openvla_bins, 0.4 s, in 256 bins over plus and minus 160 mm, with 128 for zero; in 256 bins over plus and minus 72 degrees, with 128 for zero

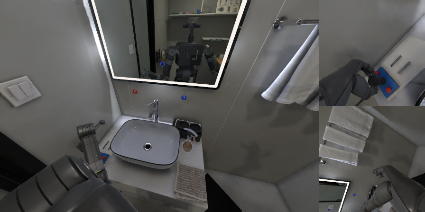R 523 236 200, -50 -58 64, 78 1 62, 96, tips 15 -12 123, 21 106 124, 4 106 125, -13 107 122, -28 104 102. L -417 279 676, 17 86 47, 90 5 -43, 26, tips 15 -25 124, 25 -66 125, 7 -66 125, -10 -43 56, -22 -42 51. Base. Head 35 36. Camera 1440, -1 -80 -60

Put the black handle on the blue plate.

128 128 128 128 128 128 255 128 128 128 128 128 128 128 128 128 128 128 128 128 128 128 128 129 128 128 132 132 29 129 128 128 127 129 127 128 128 128 128 128 128 128 128 128 128 128 128 128 128
